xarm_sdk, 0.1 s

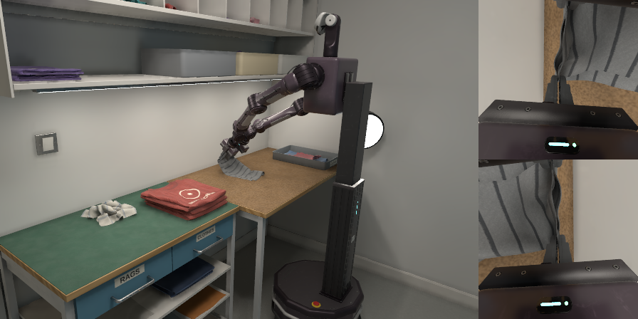R 694 -58 902, 61 0 -79, 79 0 61, 3. L 695 57 903, 61 0 -79, -79 0 -61, 3. Base. Camera -661 1744 1517, 56 -78 -28, -80 -59 3
right.set_servo_cartesian([694.1, -58.1, 901.6, 142.3, 0.1, 89.8])
right.set_gripper_position(22)
left.set_servo_cartesian([695.3, 56.8, 902.7, -142.1, 0.0, -90.2])
left.set_gripper_position(23)
base.move(0.0, 0.0, 0.0)

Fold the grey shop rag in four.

right.set_servo_cartesian([691.8, -58.3, 902.7, 142.1, 0.1, 89.8])
right.set_gripper_position(24)
left.set_servo_cartesian([693.2, 56.5, 904.2, -142.0, 0.0, -90.3])
left.set_gripper_position(6)
base.move(26.9, 0.0, 0.0)
